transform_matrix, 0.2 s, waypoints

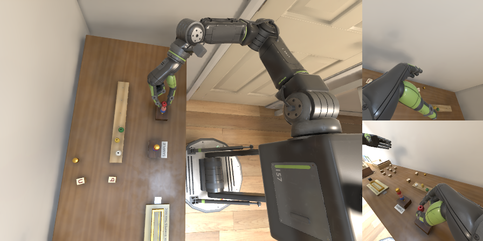R 408 -287 116, -18 67 -72, 97 26 0, 5, tips 15 33 124, 15 62 125, 7 45 62, -10 42 56, -22 42 51. L 591 108 259, -1 -95 -30, -97 -7 24, 96, tips 15 12 123, 21 -106 124, 4 -106 125, -13 -107 122, -28 -104 102. Camera 480 -100 662, -22 -22 -95, -98 5 21
right matrix: -0.187 0.966 -0.179 0.408 0.692 0.259 0.674 -0.287 0.697 0.002 -0.717 0.116; gripper: 0.005; thumb: 0.015 0.033 0.124; index: 0.015 0.062 0.125; middle: 0.007 0.045 0.062; ring: -0.010 0.042 0.056; little: -0.022 0.042 0.051
left matrix: 0.245 -0.969 -0.007 0.591 -0.291 -0.067 -0.954 0.108 0.925 0.236 -0.299 0.259; gripper: 0.096; thumb: 0.015 0.012 0.123; index: 0.021 -0.106 0.124; middle: 0.004 -0.106 0.125; ring: -0.013 -0.107 0.122; little: -0.028 -0.104 0.102

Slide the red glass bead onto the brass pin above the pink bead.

right matrix: -0.187 0.966 -0.179 0.405 0.691 0.259 0.675 -0.287 0.698 0.002 -0.716 0.114; gripper: 0.000; thumb: 0.016 0.041 0.122; index: 0.016 0.053 0.122; little: -0.021 0.041 0.052
left matrix: 0.245 -0.970 -0.006 0.591 -0.291 -0.067 -0.954 0.108 0.925 0.235 -0.298 0.259
